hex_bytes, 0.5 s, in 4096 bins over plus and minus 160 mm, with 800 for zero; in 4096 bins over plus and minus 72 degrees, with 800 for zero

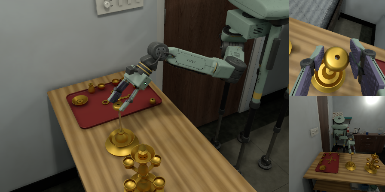R -109 685 865, -62 65 -43, -67 -16 72, 45. Base. Camera 915, -1 60 80, 100 2 0

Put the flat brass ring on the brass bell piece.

7AF7EA84A800800800B8C800800800
